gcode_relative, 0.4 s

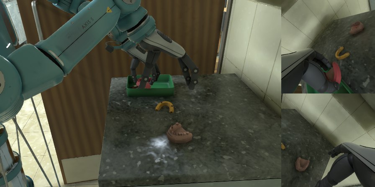R 559 -96 209, 0 0 -100, 100 0 0, 96, tips 15 -12 123, 21 106 124, 4 106 125. L 524 200 75, 0 0 -100, -97 26 0, 47, tips 15 -13 124, 21 -75 126, 4 -76 125. Camera 473 -595 461, 4 87 -49, 100 -5 -1

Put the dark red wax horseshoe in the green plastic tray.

T2 G91 G1 X7.0 Y23.9 Z-3.2 A-0.3 B0.2 C15.2 S32.8
